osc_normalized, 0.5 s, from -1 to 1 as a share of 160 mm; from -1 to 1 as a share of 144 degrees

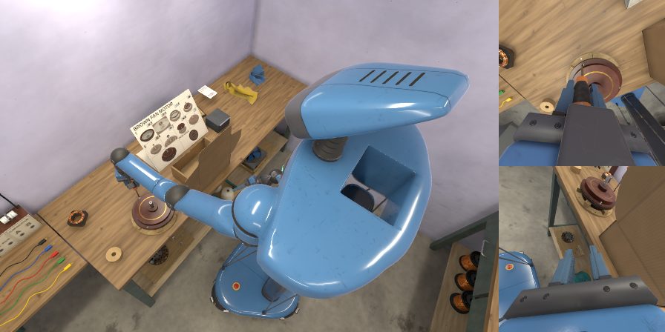R 320 -89 128, 55 63 -55, 81 -26 52, 30. L 705 223 211, 2 0 -100, -63 -77 -1, 30. Base. Camera -8 502 1380, 25 -51 -83, -80 -58 11

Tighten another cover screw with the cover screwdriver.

[0.000, 0.000, 0.000, 0.000, 0.000, 0.000, 0.36, -0.004, -0.003, -0.005, -0.010, 0.002, 0.436, 1.00, 0.000, 0.000, 0.000]
